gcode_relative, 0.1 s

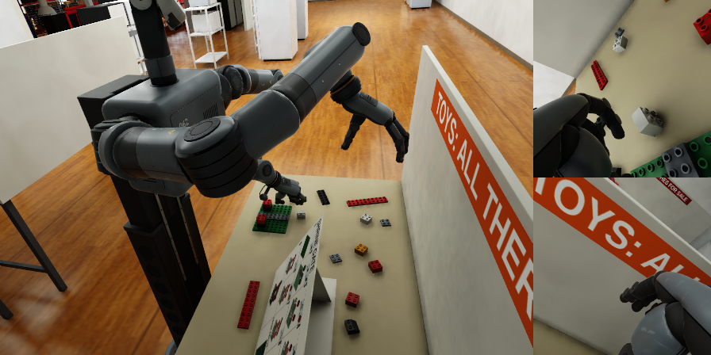R 537 50 1238, 0 0 -100, 100 0 0, 96, tips 17 -13 122, 29 106 123, 6 107 125, -18 107 121. L 228 323 812, -16 28 -95, -91 -41 3, 24, tips 17 -18 109, 27 -75 109, 6 -44 75, -13 -40 66. Base. Camera 590 -631 1606, -36 76 -55, 92 37 -9

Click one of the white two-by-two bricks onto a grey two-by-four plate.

T2 G91 G1 X2.3 Y-1.7 Z1.0 A4.4 B2.9 C0.6 S26.0
